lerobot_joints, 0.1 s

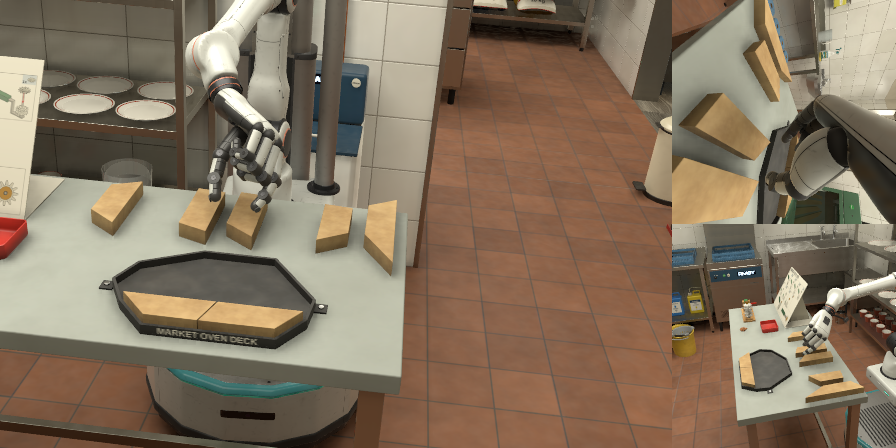R joints 13 -16 118 37 51 -138, 599 -4 84, 64 -23 -73, 34 94 1, 38, tips 21 26 177, 21 108 178, 9 62 105, -14 57 93, -30 56 85. Torso joints 247. Base. Camera 1934 143 730, -89 2 -46, -1 100 7
{"j1.pos": 12.6, "j2.pos": -15.7, "j3.pos": 117.9, "j4.pos": 37.4, "j5.pos": 50.5, "j6.pos": -138.0, "grip.pos": 28, "thumb_x.pos": 21.3, "thumb_y.pos": 25.5, "thumb_z.pos": 176.7, "index_x.pos": 21.4, "index_y.pos": 107.9, "index_z.pos": 178.4, "middle_x.pos": 9.2, "middle_y.pos": 62.1, "middle_z.pos": 105.1, "ring_x.pos": -13.7, "ring_y.pos": 56.8, "ring_z.pos": 93.5, "little_x.pos": -30.2, "little_y.pos": 55.6, "little_z.pos": 84.9, "t1.pos": 247.0, "forward.pos": 0.0, "left.pos": 0.0, "turn_left.pos": 0.0}

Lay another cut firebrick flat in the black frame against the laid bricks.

{"j1.pos": 16.3, "j2.pos": -17.2, "j3.pos": 120.0, "j4.pos": 37.0, "j5.pos": 61.8, "j6.pos": -150.4, "grip.pos": 28, "thumb_x.pos": 21.2, "thumb_y.pos": 25.7, "thumb_z.pos": 176.7, "index_x.pos": 21.4, "index_y.pos": 107.8, "index_z.pos": 178.4, "middle_x.pos": 9.2, "middle_y.pos": 62.1, "middle_z.pos": 105.3, "ring_x.pos": -13.7, "ring_y.pos": 56.5, "ring_z.pos": 93.0, "little_x.pos": -30.0, "little_y.pos": 55.4, "little_z.pos": 84.5, "t1.pos": 247.1, "forward.pos": 0.0, "left.pos": 0.1, "turn_left.pos": 0.0}
